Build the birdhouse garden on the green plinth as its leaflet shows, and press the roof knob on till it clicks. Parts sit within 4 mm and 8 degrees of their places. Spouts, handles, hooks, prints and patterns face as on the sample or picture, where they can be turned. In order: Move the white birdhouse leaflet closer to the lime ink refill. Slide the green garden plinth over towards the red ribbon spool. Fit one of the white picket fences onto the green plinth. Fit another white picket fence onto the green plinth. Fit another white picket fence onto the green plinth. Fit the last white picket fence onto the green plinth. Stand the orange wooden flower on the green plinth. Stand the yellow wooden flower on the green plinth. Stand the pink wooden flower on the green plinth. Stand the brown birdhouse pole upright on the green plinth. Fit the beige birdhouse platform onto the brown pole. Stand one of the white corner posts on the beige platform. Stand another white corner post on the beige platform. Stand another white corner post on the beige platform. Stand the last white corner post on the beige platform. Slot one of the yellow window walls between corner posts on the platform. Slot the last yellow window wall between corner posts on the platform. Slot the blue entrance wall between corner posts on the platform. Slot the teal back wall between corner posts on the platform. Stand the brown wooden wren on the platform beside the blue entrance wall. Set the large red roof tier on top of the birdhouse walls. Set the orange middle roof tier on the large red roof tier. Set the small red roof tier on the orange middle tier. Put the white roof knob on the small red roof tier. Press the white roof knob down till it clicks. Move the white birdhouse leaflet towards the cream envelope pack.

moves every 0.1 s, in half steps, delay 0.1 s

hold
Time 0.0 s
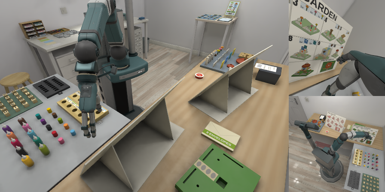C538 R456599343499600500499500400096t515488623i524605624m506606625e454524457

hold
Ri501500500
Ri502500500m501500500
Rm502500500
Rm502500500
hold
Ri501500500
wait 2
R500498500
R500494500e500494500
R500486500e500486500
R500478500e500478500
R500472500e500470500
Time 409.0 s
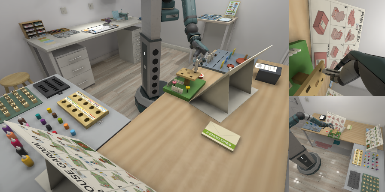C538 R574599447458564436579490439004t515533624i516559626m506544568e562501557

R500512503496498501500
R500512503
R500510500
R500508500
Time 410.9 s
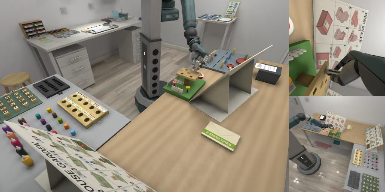C538 R574603448458562434579490440004t515533624i516559625m506545563e562504556

R500488500t501505499i501495499
R500490500t500504499i500496499m500499502
Rm500499503
Rm500499504
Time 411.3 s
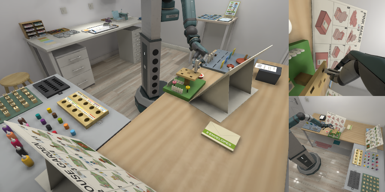C538 R574601448458562434579490440004t516533624i516559626m506544564e562502556

hold
hold
hold
hold
R501502499504496507500
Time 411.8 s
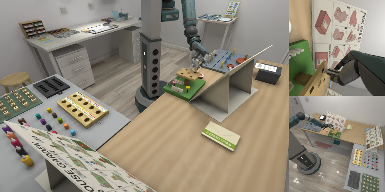C538 R574601448458562434579490440004t516533624i516559626m506544567e562502556

R501504499506494513500
R501508499507494510500
R501508499
R500508500
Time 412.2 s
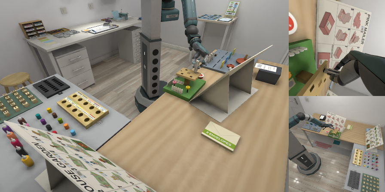C538 R574602447456562435582497442004t516533624i516559626m506544567e562503556

R500508500
R500508500
R500512500
R499514501
